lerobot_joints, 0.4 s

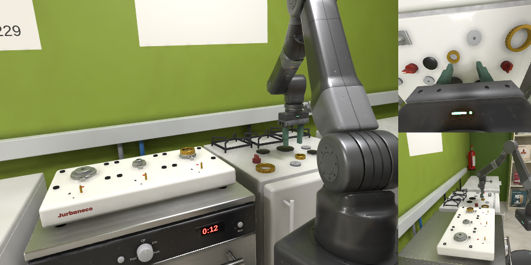R joints 34 39 84 1 56 -20, 443 -338 924, 1 1 -100, 25 97 1, 56. Torso joints 444. Base. Camera -159 528 1215, 80 -56 -23, -58 -81 -7
{"j1.pos": 34.3, "j2.pos": 39.2, "j3.pos": 84.4, "j4.pos": 0.6, "j5.pos": 56.2, "j6.pos": -20.0, "grip.pos": 51, "t1.pos": 444.0, "forward.pos": 0.0, "left.pos": 0.0, "turn_left.pos": 0.0}

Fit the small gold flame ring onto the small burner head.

{"j1.pos": 38.0, "j2.pos": 43.1, "j3.pos": 83.5, "j4.pos": 0.1, "j5.pos": 53.0, "j6.pos": -23.5, "grip.pos": 51, "t1.pos": 444.0, "forward.pos": 0.1, "left.pos": 0.0, "turn_left.pos": 0.0}
